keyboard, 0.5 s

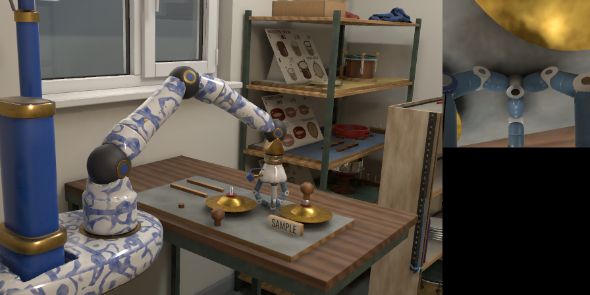R 177 554 1535, 0 100 0, -4 0 100, 18, tips 0 -18 132, 15 9 132, -13 8 132. Base. Camera 1433, 1 23 97, 100 -3 0

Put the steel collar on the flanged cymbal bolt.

> a20 r49 s5 q7 x15
